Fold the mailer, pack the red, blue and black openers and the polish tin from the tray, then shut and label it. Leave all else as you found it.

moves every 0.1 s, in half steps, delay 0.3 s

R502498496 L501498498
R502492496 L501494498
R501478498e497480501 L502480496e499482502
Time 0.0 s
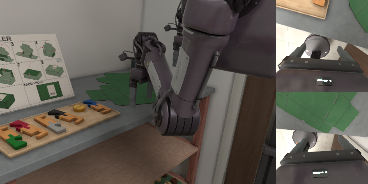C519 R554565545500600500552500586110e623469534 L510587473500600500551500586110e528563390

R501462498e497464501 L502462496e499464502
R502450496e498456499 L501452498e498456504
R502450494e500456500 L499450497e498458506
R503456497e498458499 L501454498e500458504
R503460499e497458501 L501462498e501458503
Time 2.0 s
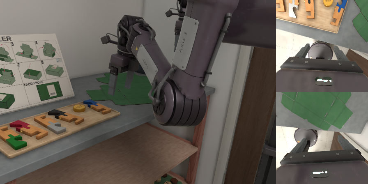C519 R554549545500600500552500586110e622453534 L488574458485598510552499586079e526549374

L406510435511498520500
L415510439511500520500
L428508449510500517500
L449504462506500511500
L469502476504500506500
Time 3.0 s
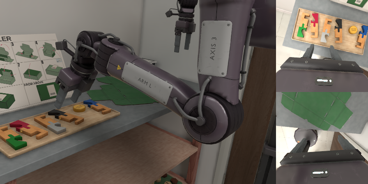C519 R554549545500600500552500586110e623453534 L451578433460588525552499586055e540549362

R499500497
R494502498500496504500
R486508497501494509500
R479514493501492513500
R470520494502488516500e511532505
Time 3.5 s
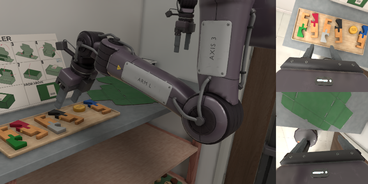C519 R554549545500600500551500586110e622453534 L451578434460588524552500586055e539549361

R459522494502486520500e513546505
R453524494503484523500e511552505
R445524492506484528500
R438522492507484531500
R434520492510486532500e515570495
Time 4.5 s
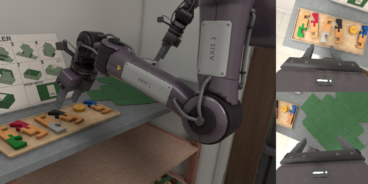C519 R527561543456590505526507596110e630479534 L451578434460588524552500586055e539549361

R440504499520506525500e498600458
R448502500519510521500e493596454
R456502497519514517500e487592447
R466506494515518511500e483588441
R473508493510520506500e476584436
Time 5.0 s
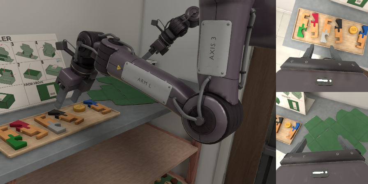C519 R509563543435573520526497596110e631505526 L451578434460588524552500586055e539549361

R479514487508520501500e472578432
R487518479504518495500e468570431
R492520473499516491500e466562430
R496524468496516490500e464556431
R499524461492514488500e463548433
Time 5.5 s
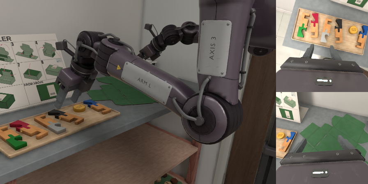C519 R500566541436566539543488590110e626528510 L451578434460588524552499586055e539548361

R499524454488510487500e462540435
R499522450486506486500e460532438
R500520448484504487500e463524444
R500516448483502489500e465520449
R499512450485502489500e467516454
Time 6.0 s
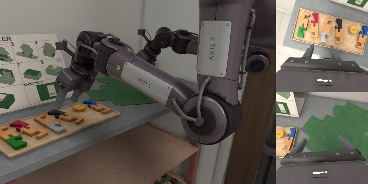C519 R499573531449576540552490585110e616543490 L451578433460588524552499586055e539549361

R498510452487500490500e471512460
R498508458488498493500e475508466
R498506467490498494500e480506475
R501502477491500496500
R502500484494500498500
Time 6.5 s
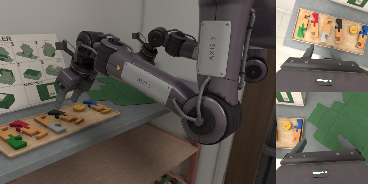C519 R498578516458586528552497585110e606548475 L451578433460588525552499586055e539549361

hold
R501498498
hold
hold
hold
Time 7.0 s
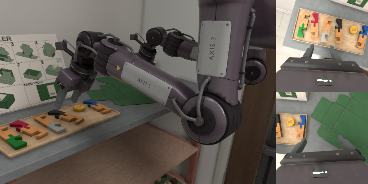C519 R498578513460588524552500586110e605549472 L451578433460588525552499586055e539549361

hold
hold
R503498497
hold
R503498499
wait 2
B500499500
B501493497
B503482494
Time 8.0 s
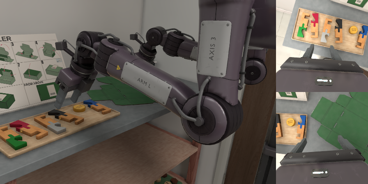C519 R498578513460588524552500586110e605548472 L451578433460588525552499586055e539549361

L503498503499500502500 B504471490
B505461487
B506453483
B507446481
B507442480
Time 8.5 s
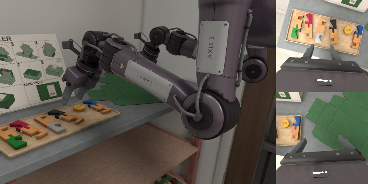C519 R506578525461588526554500584110e611549482 L456578447461588526554500584055e542548372

R503498499 B508440479
B508440479
B507441479
B506445481
B506450483
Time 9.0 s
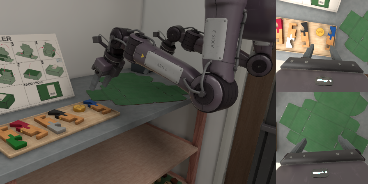C519 R526578557462588528560500580110e626548503 L471578482462588528560500580055e550549398

L502498494 B506457485
B505466488
B503477491
B502487495
hold
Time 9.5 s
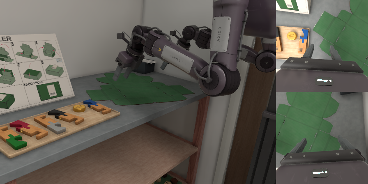C519 R549578586464588530565500576110e645548526 L488578515464588530565500576055e562548427

hold
hold
hold
hold
hold
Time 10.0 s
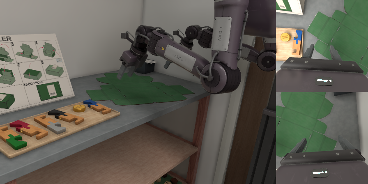C519 R552578590465588531566500575110e650548532 L491578520465588531566500575055e565548433

hold
hold
hold
E507501
E529505
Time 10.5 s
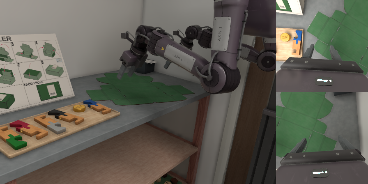C519 R552578590465588531566500575110e649548532 L491578521465588531566500575055e565548433

E561510
E593516
E614519
E619520
E605518
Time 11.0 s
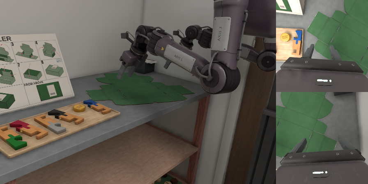C519 R552578590465588531566500575110e649548532 L491578520465588531566500575055e565548433

E575513
hold
hold
hold
hold
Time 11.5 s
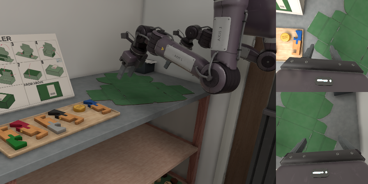C519 R552578590465588531566500575110e649548532 L491578520465588531566500575055e565548433

hold
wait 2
R496510505496508498460 L489506523503506500500
R491522511492516499460 L475516547503514500500
R483530517488524496460 L463524568504518499500
R480536520485528496500 L456528580506522498500
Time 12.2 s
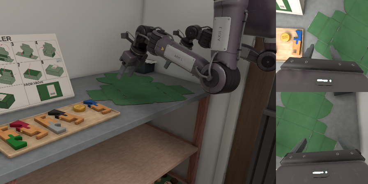C519 R552578590465589531566500575110e649548532 L491578521465588532566500575055e565548433

R481540521485530496460 L454528584507524500500
R482540520484530494472 L454528587507526500500
R483534517485528496500 L454528587507526500500
R484530516488526496500 L454528587508524501500
R489524513490518497500 L455526579507522500500
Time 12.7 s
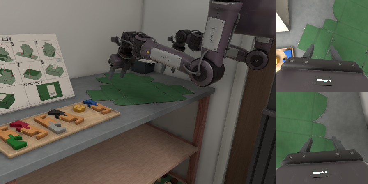C519 R547588596476593526583506556061e640549537 L479586542473587542580496560055e561549454

R495514506494510499500 L463522568506520501500
R500504500497506500500 L473514549506514501500
R502498499500502500500 L483508527503508500500
L491502511501504502500
hold
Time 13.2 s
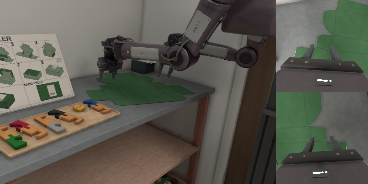C519 R543595600483596521592508539055e629548539 L468594564483584552591492542055e544541473

hold
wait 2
L502498496
hold
L502498496
hold
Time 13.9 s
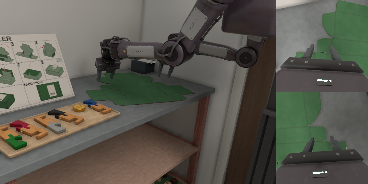C519 R543595600483596521592508539055e629548540 L466594566484584553592492539055e539538476

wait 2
R498520497 L504518499499500498500
R495540496 L508540501
R492546496 L508546501497500500500
R495542496 L506540501
R499528498 L504528499
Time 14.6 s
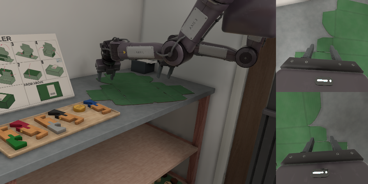C519 R543598599483596521592508539055e629548539 L466597566485584552592492539055e539538476

R500514497 L506516498
R498504497 L507504500
R497504495 L508502501
R493504493 L511502502
R490504493 L511502502
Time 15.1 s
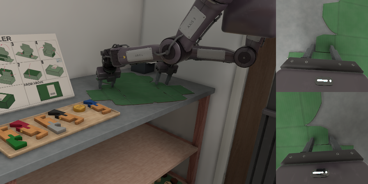C519 R542606599483596521592508539055e627548538 L467606567485584551592493539055e537537476

R491504494498496501500 L513502493498498497500
R493502497498492501500 L513502483495494496500
R494502499500484503500 L520502469491486494500
R493502500501478504500 L527502456489480491500
R492502503499474506500 L535502446487478489500
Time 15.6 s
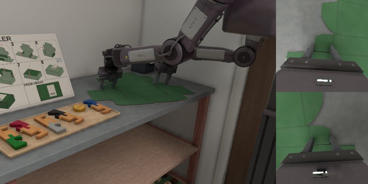C519 R541606599484597521591506541056e626548539 L469606566484585549591493541055e539538475

R491502504498472504500 L540504442485476489500
R490502503500470503500 L544504441484474487500
R490502500501470504500 L546504440485474486500
R489502495501472504500 L547504445487476485500
R490502493500474503500 L543504450488478487500
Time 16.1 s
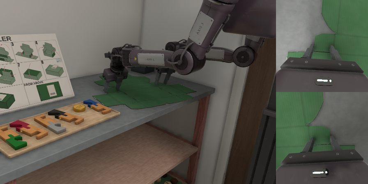C519 R540606599480597516581507558055e625548538 L476606553481591537581493559055e548543469

R488502494500480503500 L532504462490482490500
R489502495500486503500 L521504475494488492500
L512502489
L508502494
hold
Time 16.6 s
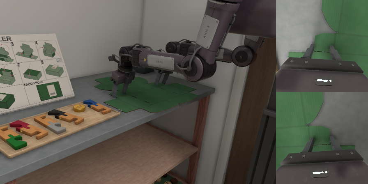C519 R539606598478597512567506574056e624547537 L486606540484596523567493574055e555547460

hold
R494492492499498506510 L506494505500500497511
R492480486499500506500 L510484510500502497500
R490466483 L513468515
R489458481498500501500 L516456516
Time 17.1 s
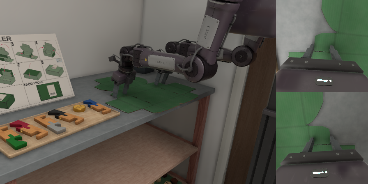C519 R539606598477596512567507574056e624548537 L487606539485596522566493575056e556547460

R487454478 L519452520
R481456477 L522452524
R481466477 L522462524
R485476479498500501534 L518476519
R497486485 L503492505
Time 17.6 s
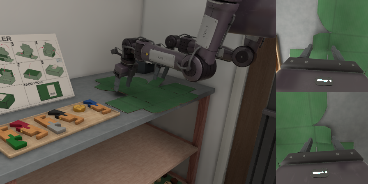C519 R536595595477596513567507574067e624548537 L490595543485596522567493574067e555547461

R512492489497500500530 L488502487
R516500471499498496500 L480514475
R514508451500498490500 L479520471500500500500
R503524442499500488500 L483522476498500501500
R492534444500500490500 L487516485
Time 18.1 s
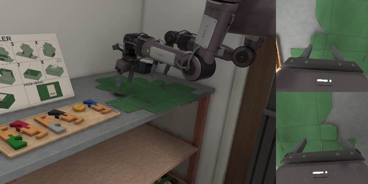C519 R536592590478597512567506574110e625548536 L489594543486596523567492574066e555547461

R491532457501500492500 L493510493
R493522473501500494500
R498510487
R501502494
hold
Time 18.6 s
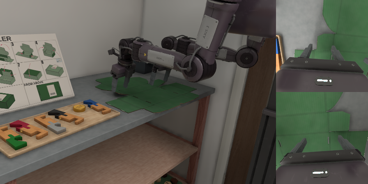C519 R535600577487598512567500574110e627548538 L486599539486596522567493574066e555547460

hold
hold
L502500499
R502500499e493488500 Le500488503
Re493478500 Le500478503
Re493472500 Le498472504
